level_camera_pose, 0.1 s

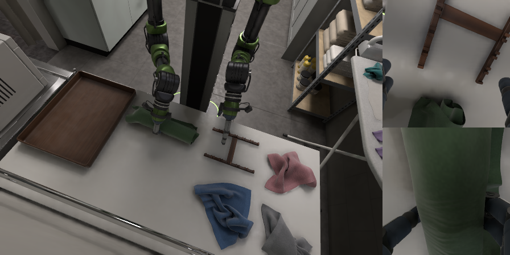R -65 750 413, 0 100 0, 38 0 93, 43, tips 0 -29 144, 12 32 146, -12 32 146. L 198 678 388, -2 99 -15, -6 -15 -99, 126, tips 0 75 145, 12 -74 147, -12 -74 146. Base. Camera 1628, 8 87 48, 100 -9 0
R484688353500600500538500593043t500500500i500500500m500500500 L549670347498599485494485401126t500500500i500500500m500500500 B500500500

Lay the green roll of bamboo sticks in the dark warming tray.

R484687353500600500537500593028t500526491i500476494m500476494 L550670347
